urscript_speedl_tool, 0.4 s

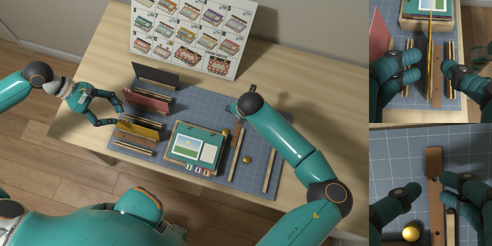R 194 985 345, 7 97 23, 95 0 -31, 18, tips 0 -18 145, 12 17 146, -12 17 147. L -213 850 297, 70 68 -23, -30 -1 -95, 20, tips 0 19 145, 12 -17 146, -12 -18 146. Base. Camera 1839, 0 95 30, 100 0 0

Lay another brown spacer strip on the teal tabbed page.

speedl(in_tool([-0.022, 0.016, -0.011, -0.01, -0.51, 0.00]), a=5) # right
rq_move(218) # right
set_thumb([0.000, 0.000, 0.000]) # right
set_index([0.000, 0.000, 0.000]) # right
set_middle([0.000, 0.000, 0.000]) # right
speedl(in_tool([0.000, 0.000, 0.000, 0.00, 0.00, 0.00]), a=5) # left
rq_move(214) # left
set_thumb([0.000, 0.000, 0.000]) # left
set_index([0.000, 0.000, 0.000]) # left
set_middle([0.000, 0.000, 0.000]) # left
set_base([0.000, 0.000, 0.000])
